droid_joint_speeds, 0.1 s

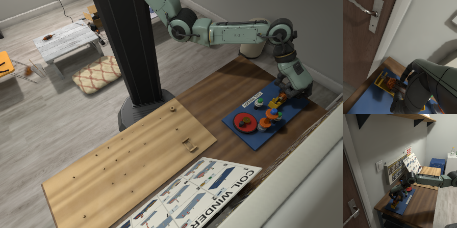R joints -54 36 68 -16 -70 32, 538 576 62, -2 6 -100, 91 41 0, 20, tips 23 29 130, 24 82 131, 9 54 76, -13 51 68. Torso joints 697. Base. Camera 902 35 673, -54 9 -84, 23 97 -5

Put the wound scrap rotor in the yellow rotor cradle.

[0.00, 0.02, -0.06, -0.01, 0.04, 0.01, 0.82, 0.000, 0.000, 0.000, 0.000, 0.000, 0.000, 0.000, 0.000, 0.000, 0.000, 0.000, 0.000, 0.000, 0.000, 0.000, 0.00]
